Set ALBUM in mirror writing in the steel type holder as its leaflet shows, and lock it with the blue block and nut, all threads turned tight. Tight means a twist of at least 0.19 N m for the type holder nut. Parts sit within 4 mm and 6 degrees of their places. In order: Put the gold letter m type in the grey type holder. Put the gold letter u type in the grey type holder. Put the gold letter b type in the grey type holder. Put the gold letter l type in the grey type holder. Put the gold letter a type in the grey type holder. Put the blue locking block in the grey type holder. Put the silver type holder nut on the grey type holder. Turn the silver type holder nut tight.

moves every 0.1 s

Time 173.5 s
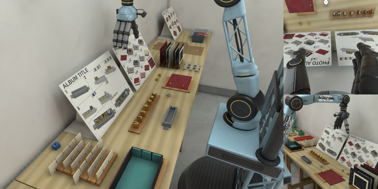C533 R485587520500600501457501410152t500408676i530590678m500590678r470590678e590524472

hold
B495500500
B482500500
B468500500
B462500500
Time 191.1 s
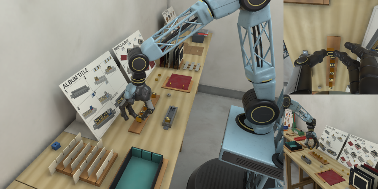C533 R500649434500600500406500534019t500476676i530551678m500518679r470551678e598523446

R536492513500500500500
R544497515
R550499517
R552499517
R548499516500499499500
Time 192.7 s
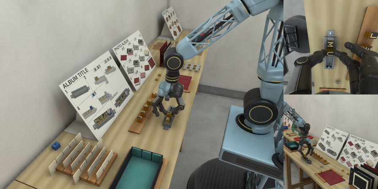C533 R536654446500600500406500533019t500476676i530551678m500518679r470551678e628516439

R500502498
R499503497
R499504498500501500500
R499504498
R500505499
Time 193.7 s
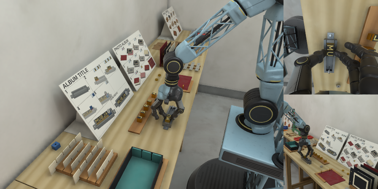C533 R535658445500600500406500534019t500476676i530551678m500518678r470551678e625516440

Rt500502500m500498499
Rm500497499
Rt500504500m500495499
Rt500506499m500493498
Rt500488499m500508499
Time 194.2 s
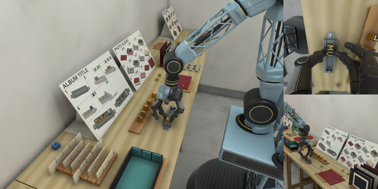C533 R536658445500600500406500534020t500475677i530551678m500519679r470551678e625516440

Rt500487498m500507498
Rt500488497
R500500500t500492499m500509500
Rt500500501m500506501
Rt500503501
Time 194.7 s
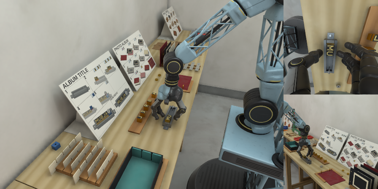C533 R535658445500600500406500534043t500463675i530551678m500530677r470551678e625516440

Rt500504501
Rt500503500
hold
hold
R500494500t500501500
R499488501
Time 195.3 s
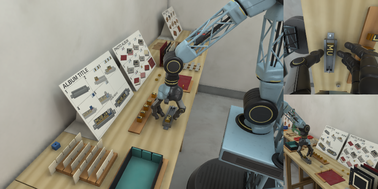C533 R535658445500600500406500534040t500466676i530551678m500530678r470551678e625516440

R497481504
R494479509
R490482516
R486488523500501500500
R480495531500502499500
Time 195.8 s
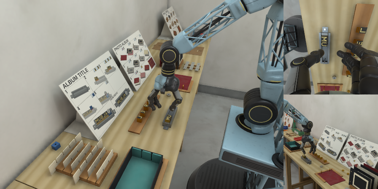C533 R530648452500600500406500535040t500467676i530551678m500530678r470551678e627516440

R475499537500503499500
R472501542500503500500
R472501544501503500500
R474502541
R476504536501502501500
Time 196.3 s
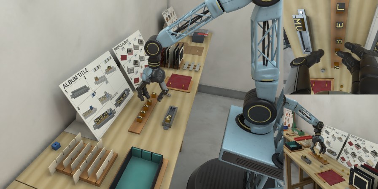C533 R516649473501600500408501539040t500467676i530551678m500530678r470551678e612519449

R484508525
R490511516
R495511507
R498507503
R500503500500500500500
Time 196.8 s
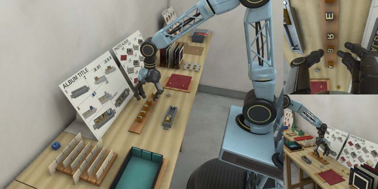C533 R512653479500600500408500540040t500467676i530551678m500530678r470551678e605521454

hold
R500500500
hold
R500501500
R500506501500499500500
R499511501500498500500
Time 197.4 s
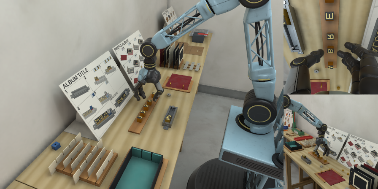C533 R512654479500600500408500540040t500467676i530551678m500530678r470551678e605522454

R499514501
R500512500
R501507500
hold
R500500500
